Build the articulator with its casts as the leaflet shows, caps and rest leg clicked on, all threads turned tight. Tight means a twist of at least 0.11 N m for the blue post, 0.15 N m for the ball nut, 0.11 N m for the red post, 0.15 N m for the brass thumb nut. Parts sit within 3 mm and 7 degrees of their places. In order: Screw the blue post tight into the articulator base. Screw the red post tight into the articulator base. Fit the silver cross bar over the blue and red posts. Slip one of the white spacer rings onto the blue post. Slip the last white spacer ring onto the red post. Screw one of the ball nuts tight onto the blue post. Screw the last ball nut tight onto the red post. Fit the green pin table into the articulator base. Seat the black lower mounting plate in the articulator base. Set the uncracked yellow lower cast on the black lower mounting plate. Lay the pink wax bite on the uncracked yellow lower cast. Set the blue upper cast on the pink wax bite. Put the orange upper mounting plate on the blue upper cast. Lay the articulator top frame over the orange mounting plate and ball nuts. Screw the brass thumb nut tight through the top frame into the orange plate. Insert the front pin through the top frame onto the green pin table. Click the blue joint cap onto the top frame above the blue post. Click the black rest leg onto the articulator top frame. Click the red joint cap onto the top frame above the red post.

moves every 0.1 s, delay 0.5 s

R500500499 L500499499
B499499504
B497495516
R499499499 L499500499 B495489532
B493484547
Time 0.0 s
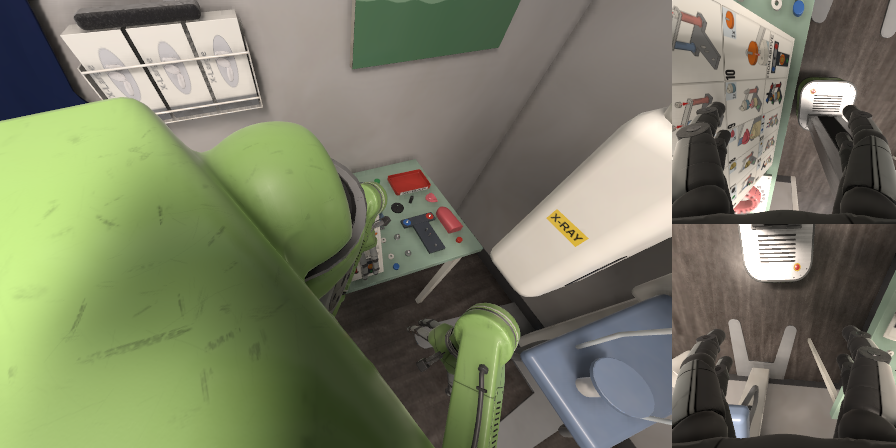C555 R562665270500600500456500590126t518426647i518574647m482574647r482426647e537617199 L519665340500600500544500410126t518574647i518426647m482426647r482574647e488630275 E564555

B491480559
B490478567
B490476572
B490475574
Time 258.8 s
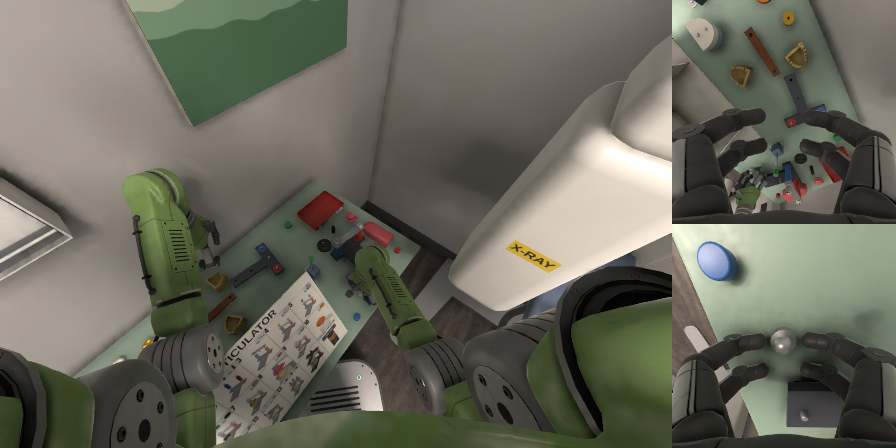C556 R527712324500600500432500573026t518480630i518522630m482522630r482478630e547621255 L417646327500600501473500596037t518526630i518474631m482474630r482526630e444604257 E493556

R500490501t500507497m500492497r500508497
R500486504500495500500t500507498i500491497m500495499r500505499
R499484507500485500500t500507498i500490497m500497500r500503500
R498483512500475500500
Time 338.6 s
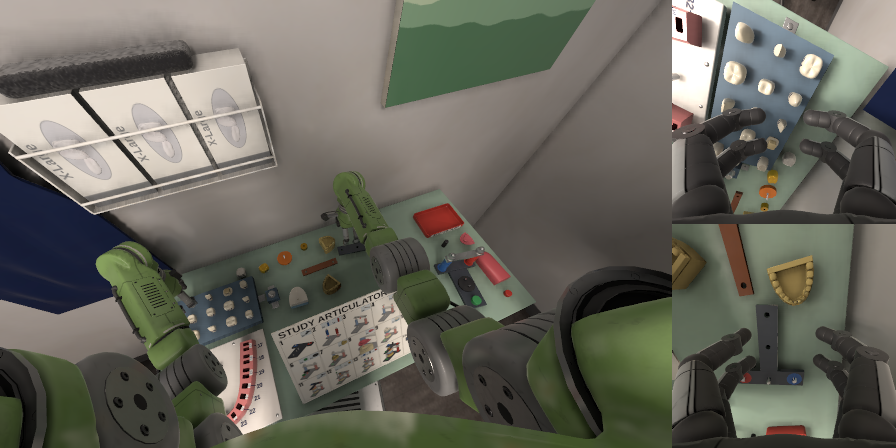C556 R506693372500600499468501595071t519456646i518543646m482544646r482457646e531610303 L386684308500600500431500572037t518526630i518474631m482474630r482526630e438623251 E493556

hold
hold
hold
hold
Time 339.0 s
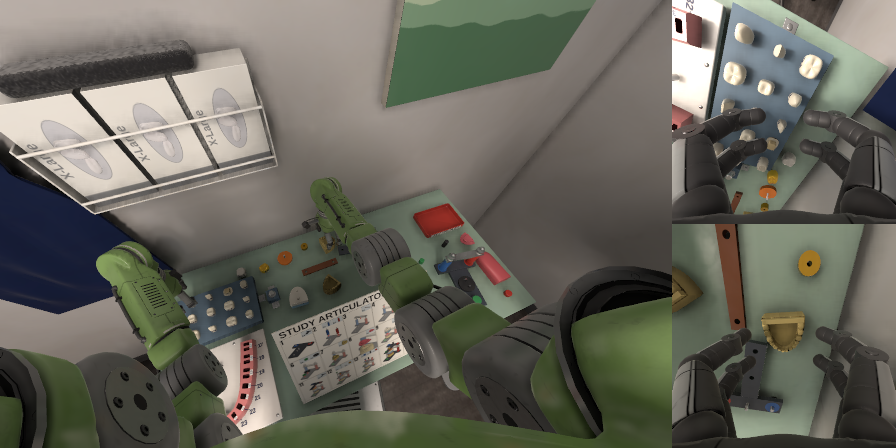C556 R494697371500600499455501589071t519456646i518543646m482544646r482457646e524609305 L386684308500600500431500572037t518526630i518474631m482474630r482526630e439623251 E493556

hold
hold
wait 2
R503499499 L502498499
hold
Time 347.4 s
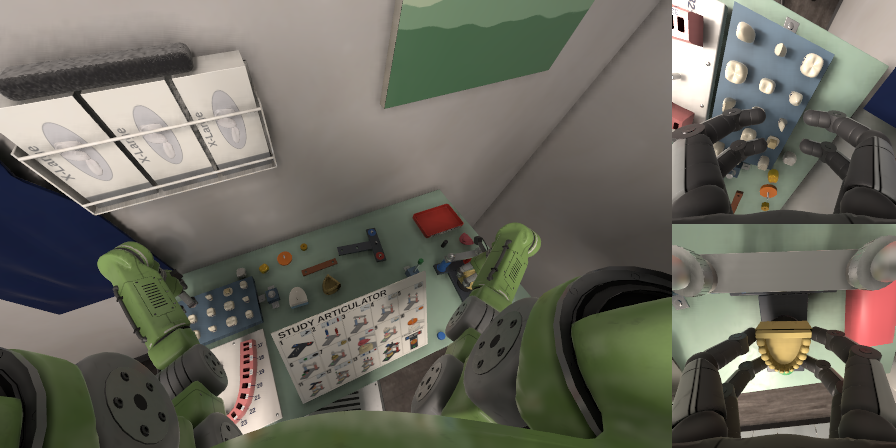C556 R619696329500600500598501521055t519465646i518536646m482526645r482474646e569619272 L386684308500600500431500572037t518526630i518474631m482474630r482526630e438624252 E493556

R498505499
R499505499i501472492m501484496r501516496
R500504499
R500505498
R500499499
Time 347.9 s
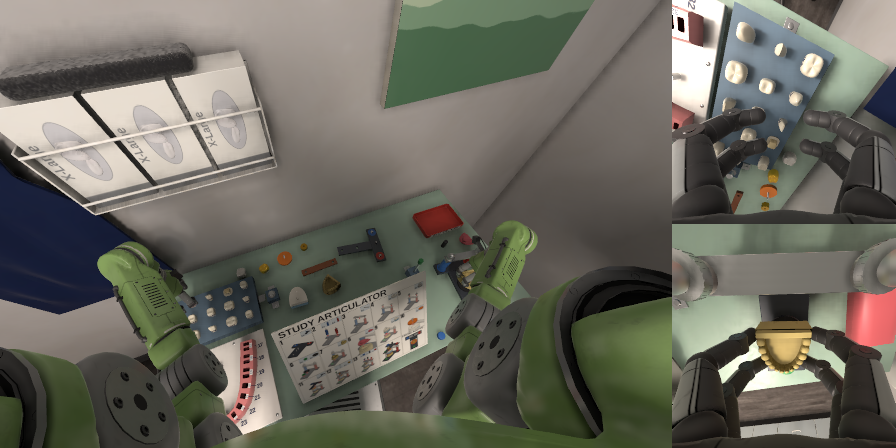C556 R618697330501600496598500521055t519465646i518536646m482526645r482474646e570619274 L386684308500600500431500572037t518526630i518474631m482474630r482526630e438624252 E493556

hold
hold
hold
hold
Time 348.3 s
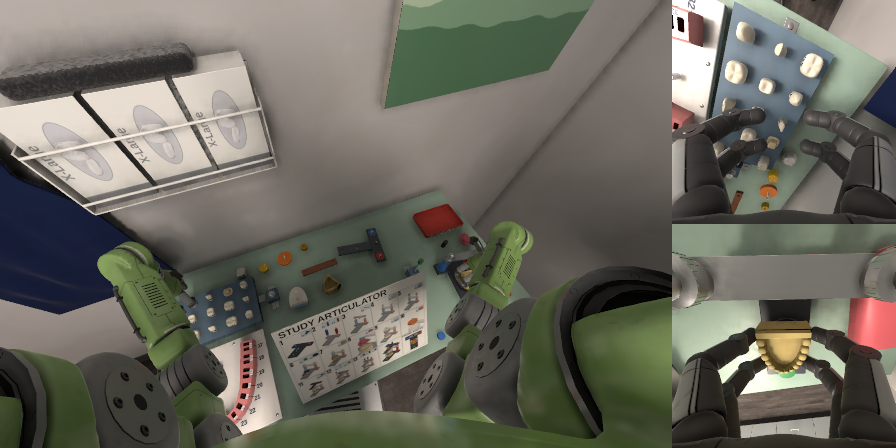C555 R618699330501600496598499522055t519465646i518535646m482526645r482473646e570620274 L386684308500600500431500572037t518526630i518474631m482474630r482526630e438624252 E493556

hold
R499497498
R499495498
R500493499
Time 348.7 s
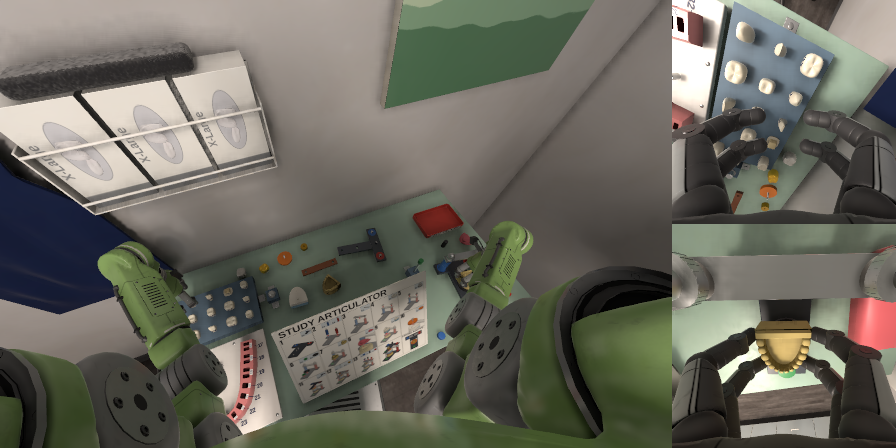C556 R618699330501600496598500522055t519464646i518535646m482526645r482473646e570620274 L386684308500600500431500572037t518526630i518474631m482474630r482526630e438624251 E493556

R500493499
hold
R500498499
hold
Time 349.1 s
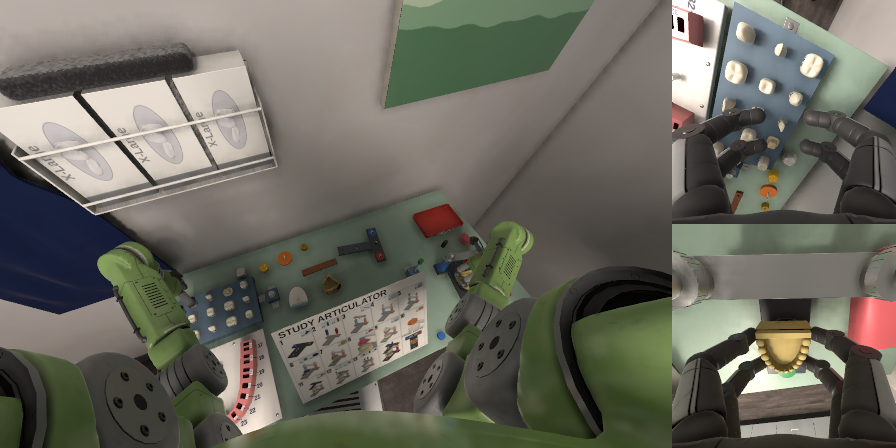C556 R618698329501600496598500522055t519464646i518535646m482526645r482473646e569619273 L386684308500600500431500572037t518526630i518474631m482474630r482526630e438624252 E493556

hold
hold
hold
hold
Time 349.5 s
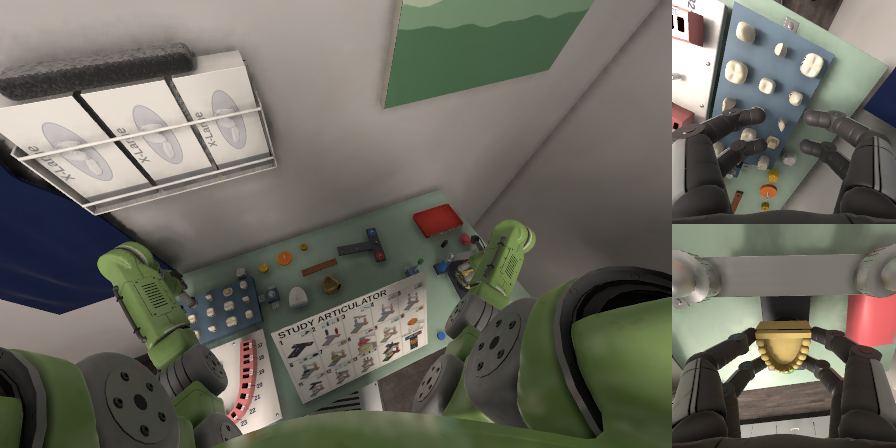C556 R618696329501600496598500522055t519464646i518535646m482526645r482473646e569619273 L386684308500600500431500572037t518526630i518474631m482474630r482526630e438624252 E493556

R500499499499500500500
R500501500498500499500
R500503500498499498500i501472492m501485496r501516496
R499504500499499499500
R499504500
R500504500i501472492m501485496r501516495
R500504499
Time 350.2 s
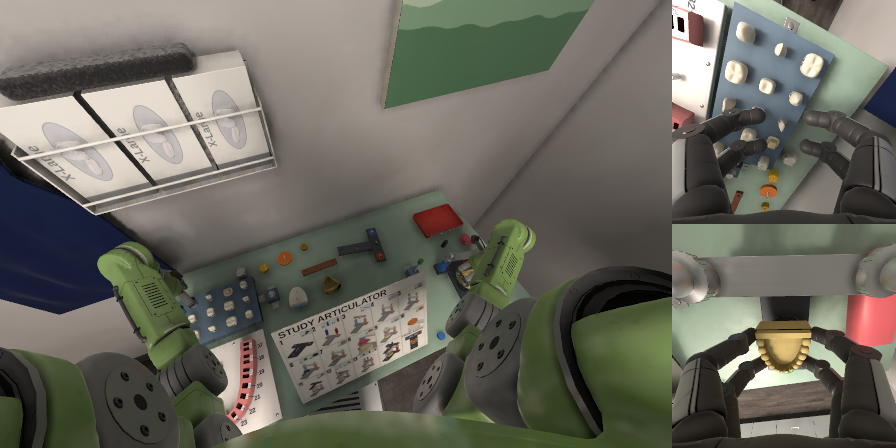C556 R618697330502600494598500521055t519464646i518535646m482526645r482473646e570619274 L386684308500600500431500572037t518526630i518474631m482474630r482526630e438624252 E493556

R499499498
hold
R499498499i501471492m501484496r501516496
hold
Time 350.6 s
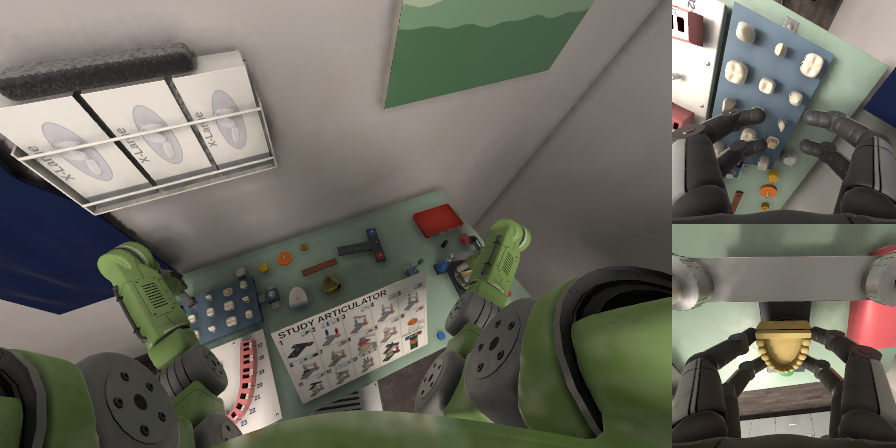C556 R618699330503600494597499522055t519464646i518535646m482526646r482473646e570619275 L386684308500600500431500572037t518526630i518474631m482474630r482526630e438624252 E493556

Ri501471492m501484496r501516496
R500499499i501471491m501484495r501516495
Ri501471491m501484495r501516495
R500498499i501471491m501485495r501516495
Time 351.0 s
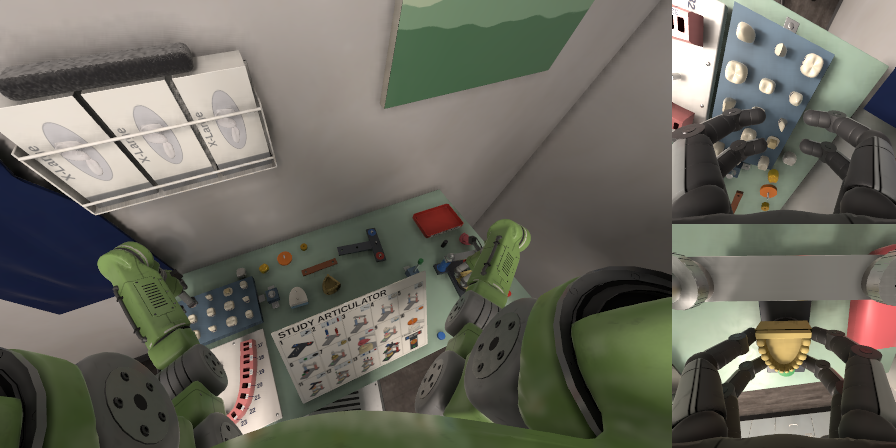C556 R618699330503600493597499522055t519465646i518535646m482526646r482474646e570619275 L386684308500600500431500572037t518526630i518474631m482474630r482526630e438624252 E493556

R501497499i501472491m501485495r501516495
R502497498501501502500i501472492m501485496r501516496
R503499498502501503500i501472492m501485496r501516496
R502502498i501471492m501485496r501516495
R500504498i501471492m501485496r501516495
R499505499i501472492m501485496r501516495
R499505499t499520494i501472491m501485495r501516495
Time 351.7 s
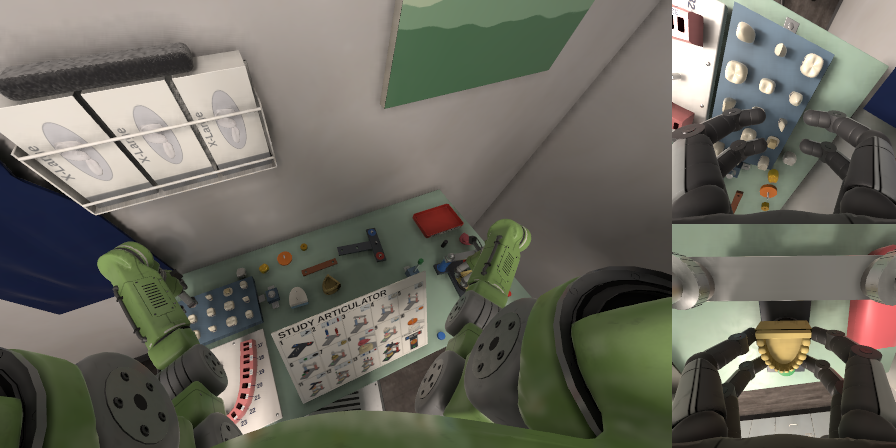C556 R618698330502600494597499522055t519465646i518535646m482526646r482474646e570619275 L386684308500600500431500572037t518526630i518474631m482474630r482526630e438624252 E493556

R500505499t499521494i501472491m501484495r501516495
Rt499520495i501472492m501484496r501516496
Ri501472492m501484496r501516495
Ri501472492m501484496r501516495
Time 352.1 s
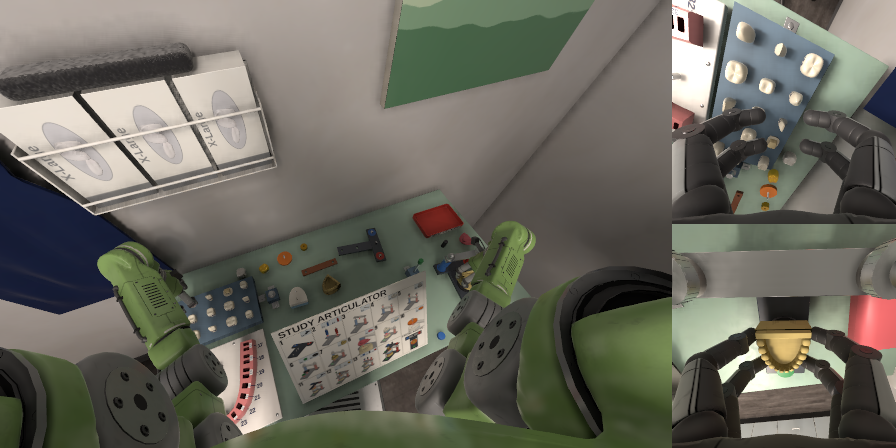C556 R619700329500600495598501521055t519465646i518535646m482526646r482474646e571619275 L386684308500600500431500572037t518526630i518474631m482474630r482526630e438624252 E493556

Ri501472492m501484495r501516495
R500501499t500518496i501474493m501486496r501514496
Rt500508498i501488498m501493498r501507498
R499500498t500499500i500500501m500500501r500499500
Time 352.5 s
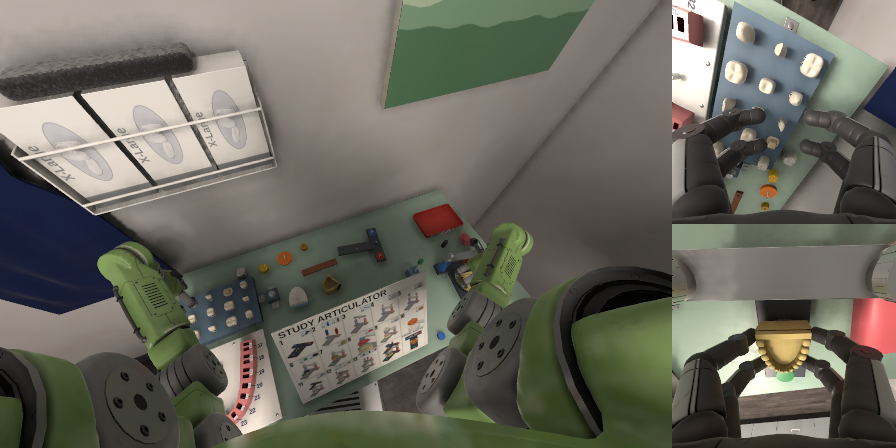C556 R619701329500600495598501522055t518465646i518535646m482526646r482474646e571620275 L386684308500600500431500572037t518526630i518474631m482474630r482526630e438624252 E493556

Ri500501500m500501500
R500500499t500499500i500501500m500502500r500499500
Rt500498500i500501500m500502500r500498500
Rt500496500i500503500m500504500r500496500
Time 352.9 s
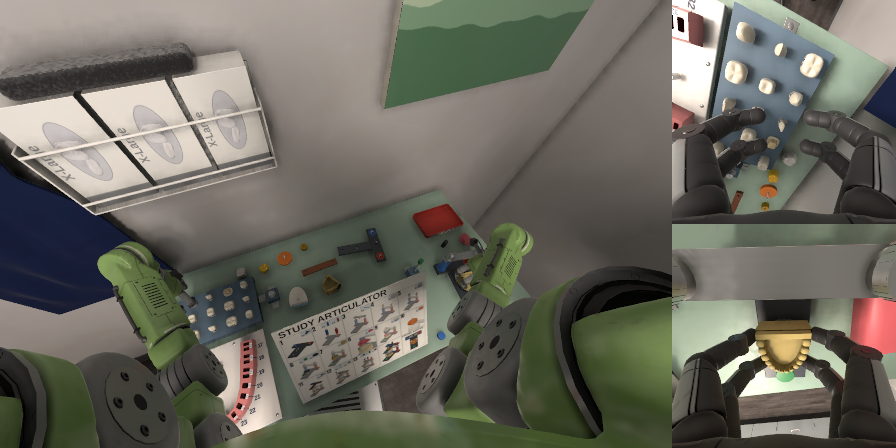C556 R619701330500600495598501522055t518464646i518536646m482527646r482473646e571620275 L386684308500600500431500572037t518526630i518474631m482474630r482526630e438624252 E493556

R500496499t500492500i500509500m500513500r500486500
R500490499t500494500i500507500m500513500
R500481499t500498500i500503500
R501472500t500501500i500499500
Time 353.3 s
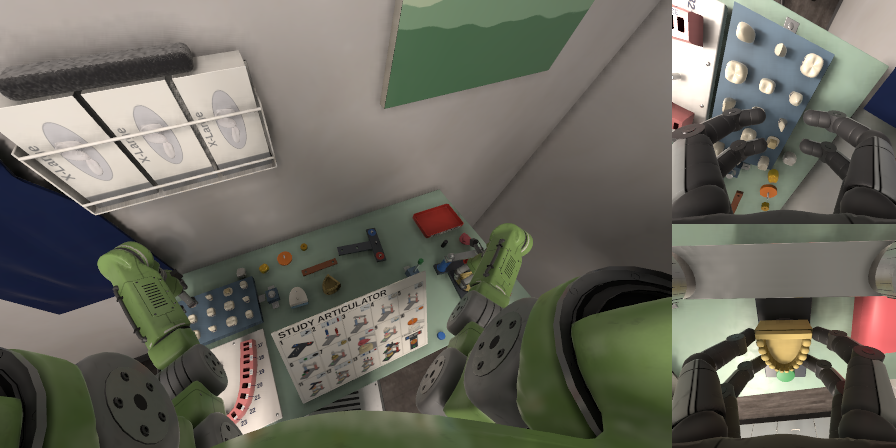C556 R619701329500600495598501522060t518462646i518538646m482529646r482471646e571620275 L386684308500600500431500572037t518526630i518474631m482474630r482526630e438624252 E493556

R502470500501490500500
R504473501501477501500
R505476501501468502500
R506476502501465502500
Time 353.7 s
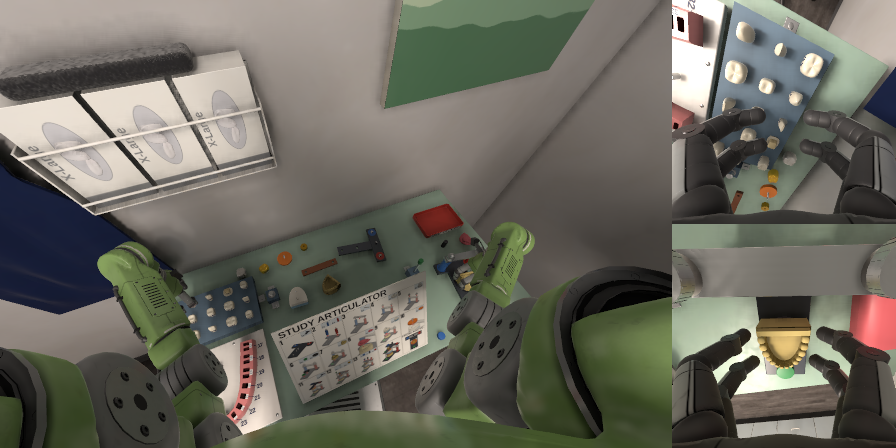C556 R619698329500600495598501521073t518455646i518545646m482541646r482459646e571619274 L386684308500600500431500572037t518526630i518474631m482474630r482526630e438624251 E493556

R506477501502466501500
R506477501502467501500
R505480501501470500500
R504483500501475500500
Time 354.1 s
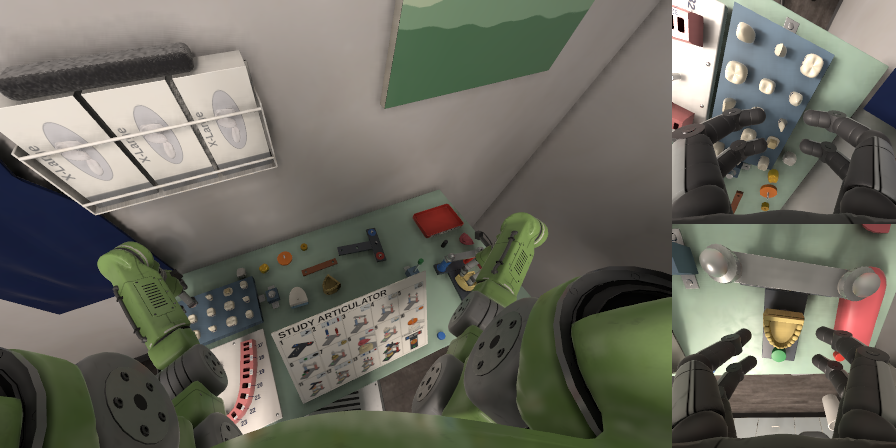C556 R621686330500600497588501548071t518456646i518544646m482542646r482458646e571616274 L386684308500600500431500572037t518526630i518474631m482474630r482526630e438624252 E493556

R503488500501482500500
R502492500501488500500
R501496500500494500500
hold
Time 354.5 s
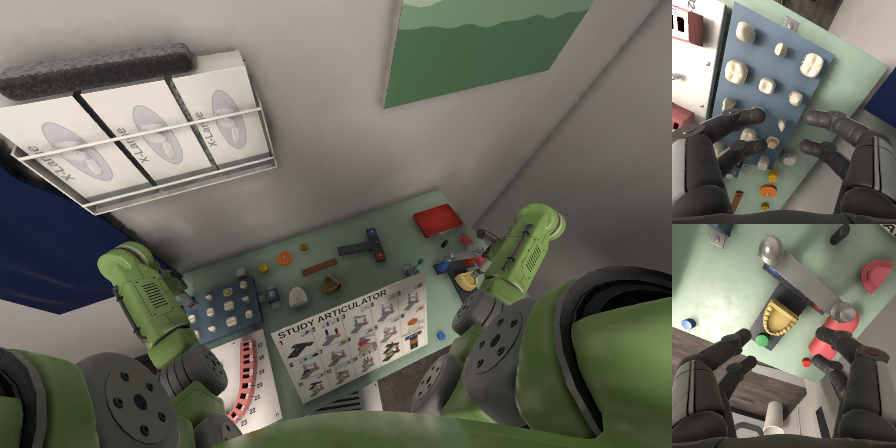C556 R623677331500600499556501583071t518456646i518543646m482542646r482458646e571614274 L386684308500600500431500572037t518526630i518474631m482474630r482526630e438624252 E493556

R500499499
hold
hold
B501495506
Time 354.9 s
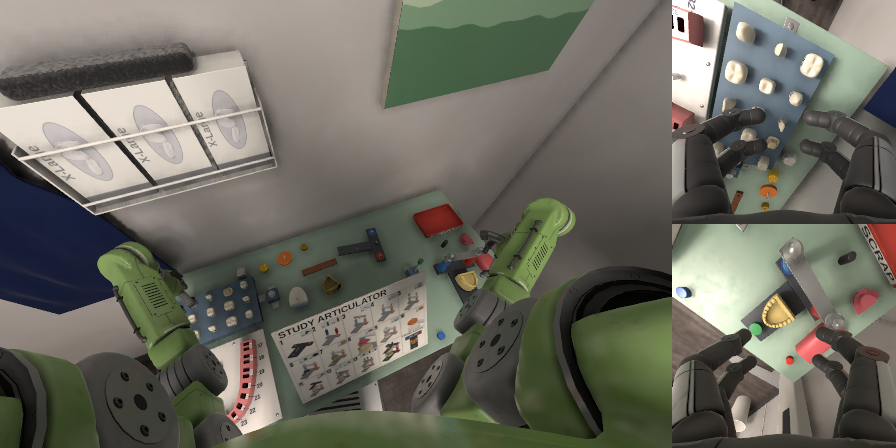C556 R624674331500600500539500592071t518456646i518543646m482542646r482458646e572614274 L386684308500600500431500572037t518526630i518474631m482474630r482526630e438624252 E493556

B503484518
B507470534
B510458547
B512450555
B512448556
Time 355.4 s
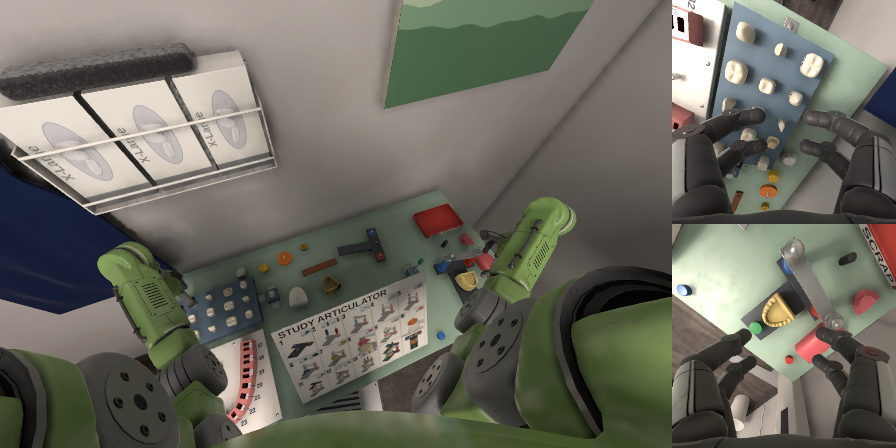C555 R624673331500600500539500592071t518456646i518543646m482542646r482458646e573613274 L386684309500600500431500572037t518526630i518474631m482474630r482526630e438624252 E493556

B511452552
B509461544
B507474531
B503489514
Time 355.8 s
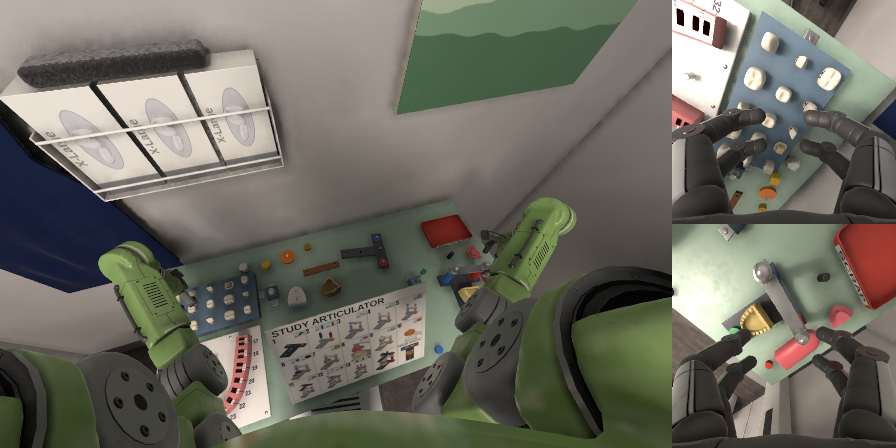C555 R625673332501600500539500592071t518456646i518543646m482542646r482458646e574613275 L387684309500600500431500572037t518526630i518474631m482474630r482526630e440624252 E493556

hold
hold
hold
hold
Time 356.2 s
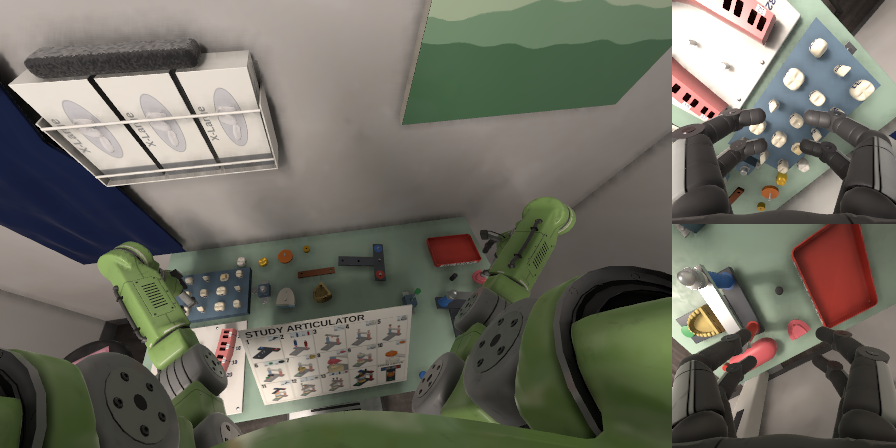C556 R622674331500600500539500592071t518456646i518543646m482542646r482458646e568613273 L384684308499600500431500572037t518526630i518474631m482474630r482526630e434624251 E493556

R504502501500500501500
R503502501
hold
hold
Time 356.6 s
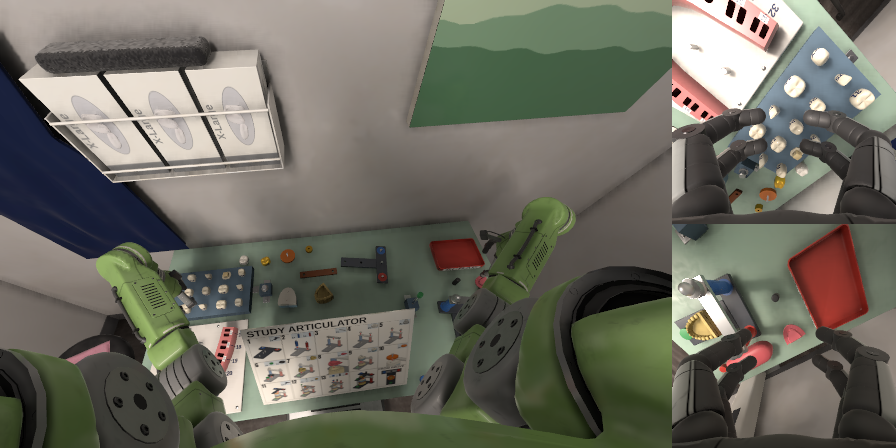C555 R625673331501600500539500592071t518456646i518543646m482542646r482458646e574613274 L386685308500600500431500572037t518526630i518474631m482474630r482526630e440624252 E493556

hold
hold
R502504499500497500500t500502500i500498500m500499500
R505510499500494500500
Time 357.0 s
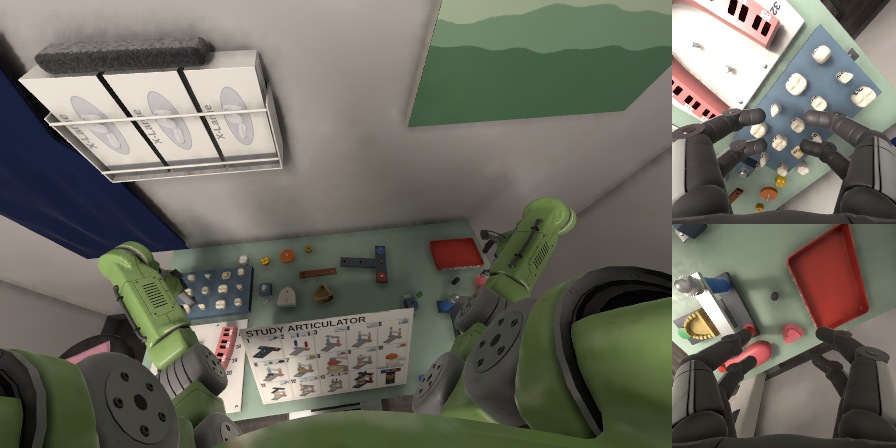C556 R624674331500600500539500592071t518456646i518543646m482542646r482458646e571613274 L385684308500600500431500572037t518526630i518474631m482474630r482526630e437624251 E493556

R509520499500489500500
R513529500500484500500
R516539499500478500500
R518544499501475499500
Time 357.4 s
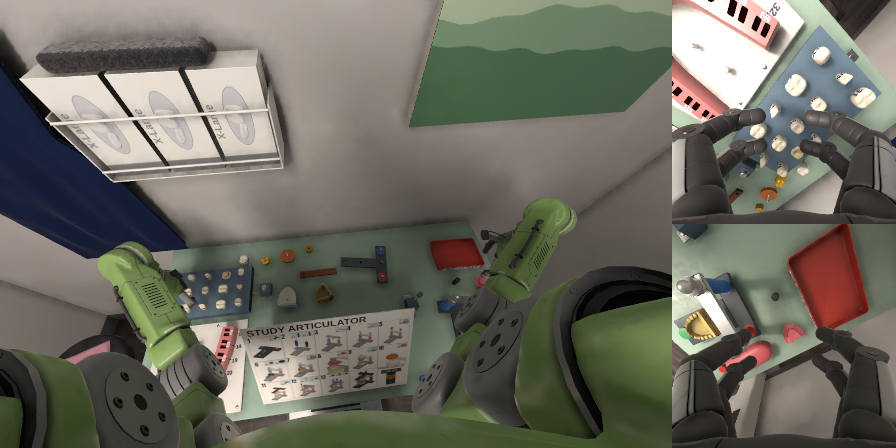C555 R625674331500600500538500593070t518457646i518543646m482542646r482458646e573614275 L386684309500600500431500572037t518526630i518474631m482474630r482526630e438624252 E493556

R516543498501476499500
R513536498501480499500
R509524499501485499500
R505515499501491499500
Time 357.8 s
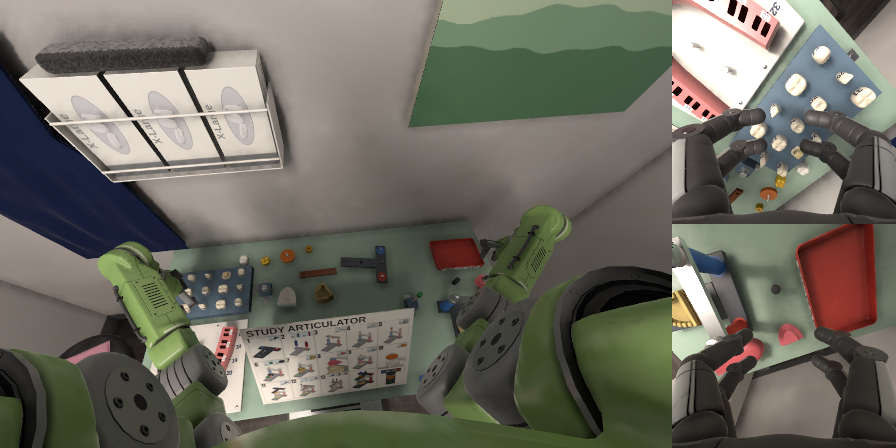C556 R629686331499600499516501599068t518458646i518542646m482542646r482458646e576617276 L386684308500600500431500572037t518526630i518474631m482474630r482526630e438624252 E493556

R502506499500496499500
hold
hold
hold
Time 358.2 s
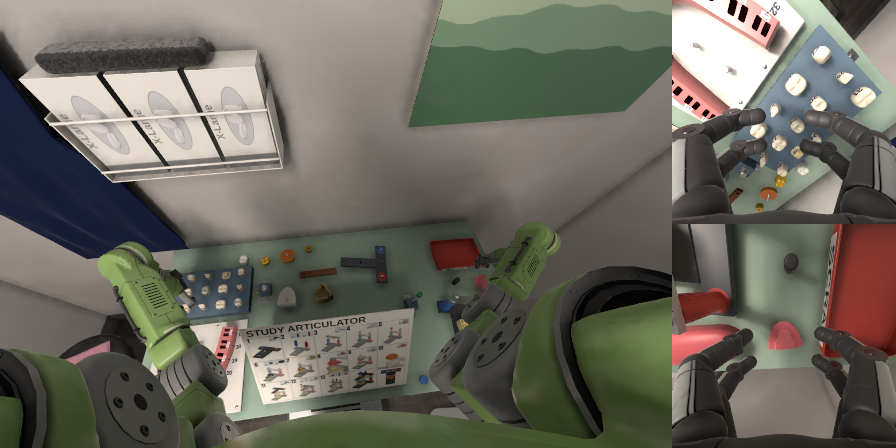C556 R635701331500600500487500599068t518458646i518542646m482542646r482458646e581621279 L386684308500600500431500572037t518526630i518474631m482474630r482526630e438624251 E493556

hold
hold
hold
R499504499
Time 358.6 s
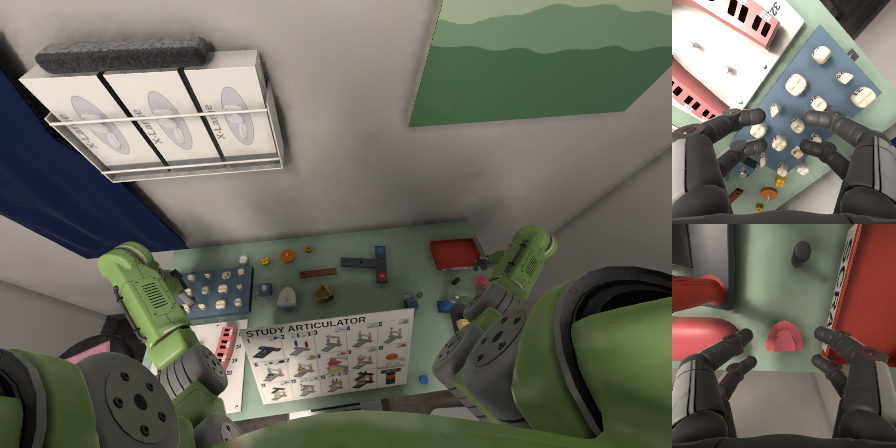C556 R636703331500600500483500599068t518458646i518542646m482542646r482458646e581621279 L386684308500600500431500572037t518526630i518474631m482474630r482526630e438624252 E493556

R498509499501501500500
R498515499
R500518499
R500516499
R500510499500500500500
R499505499
